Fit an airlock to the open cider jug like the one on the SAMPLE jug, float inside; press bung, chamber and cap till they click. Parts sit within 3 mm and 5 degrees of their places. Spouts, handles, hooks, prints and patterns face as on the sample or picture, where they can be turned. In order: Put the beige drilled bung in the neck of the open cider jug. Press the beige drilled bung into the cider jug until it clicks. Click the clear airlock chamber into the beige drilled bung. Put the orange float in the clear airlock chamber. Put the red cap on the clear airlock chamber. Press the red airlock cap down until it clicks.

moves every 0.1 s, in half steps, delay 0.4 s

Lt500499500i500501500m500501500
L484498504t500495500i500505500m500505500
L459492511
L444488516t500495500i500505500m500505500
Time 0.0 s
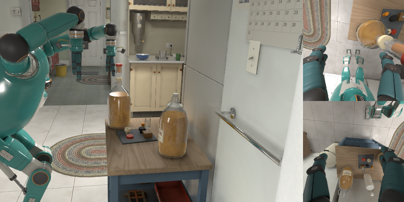C516 R419557537500600499468501595126t500425646i512574647m488574647e385527478 L439574644499600500531501405126t500575645i512426647m488426647e393528702

L440488516499500497500t500496500i500504500m500504500
L456494512t500493502i500506501m500506501
L481498505t500499500i500501500m500501500
Lt500494501i500506501m500506501
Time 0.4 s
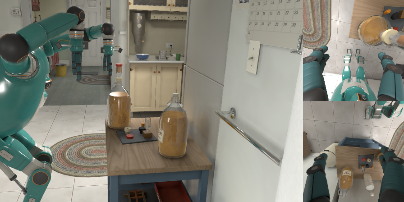C516 R419557537500600499468501595126t500425646i512574647m488574647e385527478 L432573646499600500531500405121t500570646i512431647m488431647e390527707

Lt500486502i500512502m500512502
Lt500502499i500498499m500498499
R500496500 L500494500
R500484500e509500501 L500482500e504496498
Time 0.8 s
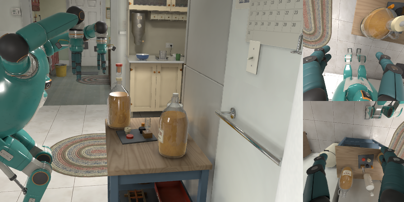C516 R419557537500600499468501595126t500425646i512574647m488574647e385527478 L426572648501600500532500405112t500565647i512436647m488436647e387526711

R498470499501500498500e512490500 L500468500e505490496
R497458501e507474500 L500458500e501476494
R497450501e508464502 L498448499501500498500e500468493
R498444499e507460504 L498442499e498462492
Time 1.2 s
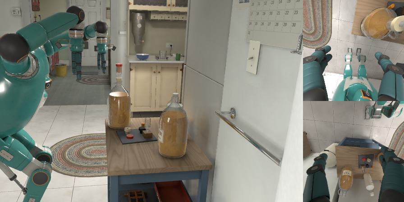C516 R419556537500600499468501595126t500425646i512574647m488574647e386527478 L426570648500600500531500405113t500566646i512435647m488435647e387526711

R500450500e501458503 L500450500e495460493
R500460500500500500500e496460500 L500460500e494464494
R498466499499500497500e494462499 L500464500e491466495
R498462499e492458498 L500460500501500498500e490460494
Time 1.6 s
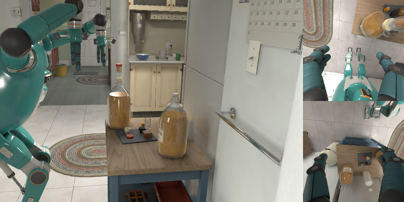C516 R419544537501600500468500595126t500425646i512574647m488574647e387520478 L426558648501600500531500405115t500567646i512434646m488434646e387519709

R498460499e489452498 L500460500e488458493
R500460500e487448499 L498460499e486458492
R500464500e485448498 L498462499e484460491
R500464500e482446499 L500464500e483460490
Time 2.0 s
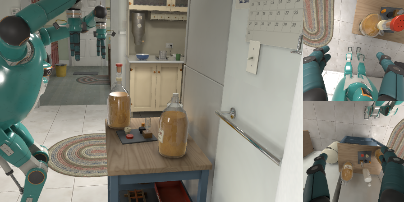C516 R418535537502600500468501595126t500425646i512574647m488574647e386511478 L426549648502600501531500405115t500567646i512434646m488434646e385510708

R501464498e479442500 L500466500e481460489
R501468498e478440501 L500470500e480464486
R503476499e476436502 L502480501499500502500e479470485
R506492501499500502500e476440505 L503496502e481482485
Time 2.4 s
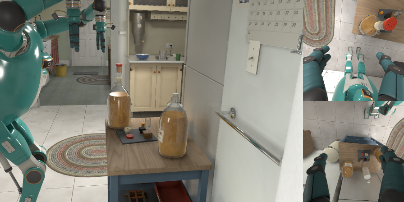C516 R418527537502600500468501595126t500425646i512574647m488574647e383499478 L426540648502600501531500405115t500567646i512434646m488434646e382501706

R506504501498500503500e490466506 L505508503499500502500
Re500494504 L502512501
hold
hold
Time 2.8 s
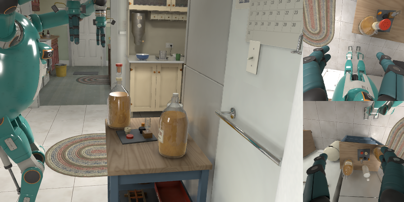C516 R419521537501600500468501595126t500425646i512574647m488574647e378485479 L426535648501600500531500405115t500567646i512434646m488434646e377494702

L498490499500500500500
hold
L500498500 B500498500
B501496499
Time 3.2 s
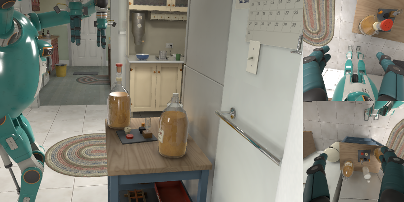C516 R419522537500600499468501595126t500425646i512574647m488574647e378484479 L426537648500600500531500405115t500567646i512434646m488434646e377495702

B501493498
B502491497
B502488497
B503486496
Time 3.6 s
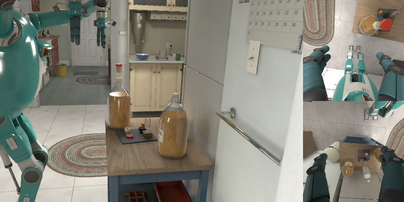C516 R419522536500600499468501595126t500425646i512574647m488574647e378484478 L427537647500600500531500405115t500567646i512434646m488434646e378495701

B503484496
B503481495
B504479495
B504477494
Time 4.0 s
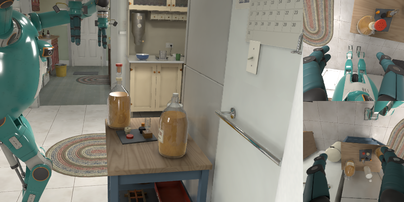C516 R421522531500600499469501595126t500425646i512574647m488574647e379484473 L430537642500600500530500405115t500567646i512434646m488434646e381495696

B505475493
B505474493
B505472493
B505470492
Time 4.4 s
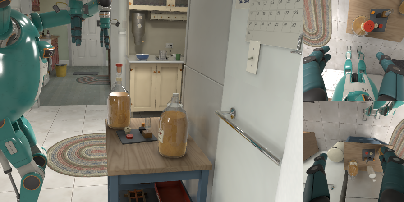C516 R424522521500600499470501596126t500425646i512574647m488574647e382484464 L435537632500600500529500404115t500567646i512434646m488434646e387495687

B506468491
B506467491
B506466491
B507464491
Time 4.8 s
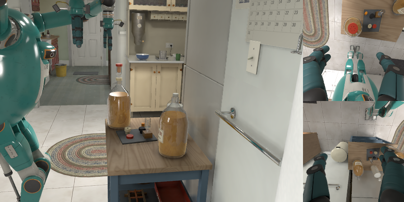C516 R429522508500600499473501596126t500425646i512574647m488574647e384484452 L441537618500600500526500404115t500567646i512434646m488434646e395495675

B507463491
B507463490
B507462490
B507461490
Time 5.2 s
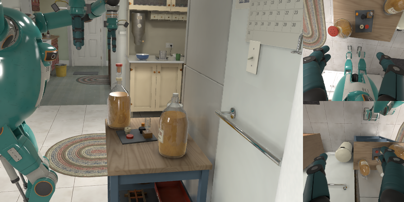C516 R433522491500600499475501597126t500425646i512574647m488574647e388484436 L449537601500600500524500403115t500567646i512434646m488434646e404495659

B507461490
B507461489
B507460489
B507460490
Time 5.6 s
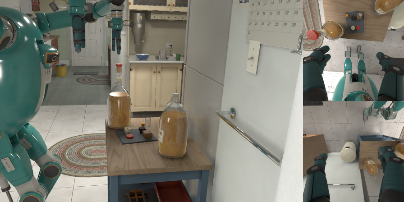C516 R438522472500600499478501598126t500425646i512574647m488574647e391484419 L457537582500600500521500402115t500567646i512434646m488434646e414495641

B507461490
B507461489
B507462490
B506462490
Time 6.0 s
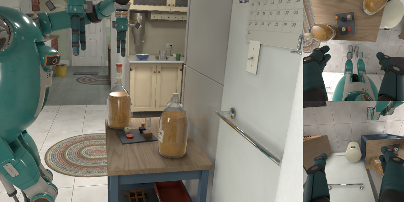C516 R442522453500600499482501598126t500425646i512574647m488574647e393484401 L465537562500600500518500402115t500567646i512434646m488434646e424495622

B506463490
B507464490
B507465491
B506466491
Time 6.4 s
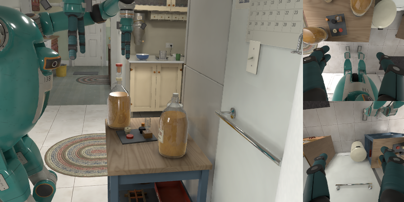C516 R446522434500600499485501599126t500425646i512574647m488574647e395484384 L472537542500600500514500401115t500567646i512434646m488434646e433495604

B506468492
B506469492
B505470492
B505472493
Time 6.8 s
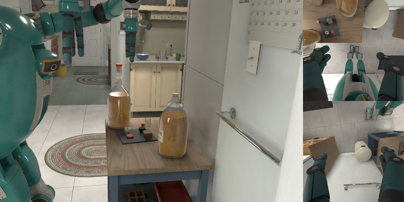C516 R449522416500600499488501599126t500425646i512574647m488574647e396484368 L478537523500600500512500401115t500567646i512434646m488434646e440495586

B505474493
B504477494
B504479494
B504480495
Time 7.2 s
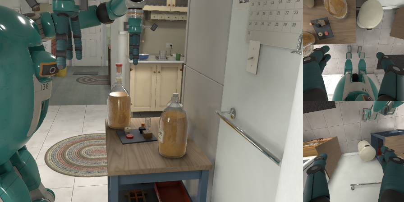C516 R450522401500600499490501599126t500425646i512574647m488574647e397484354 L482537508500600500509500400115t500567646i512434646m488434646e446495572

B503482495
B502485496
B502487497
B502490497
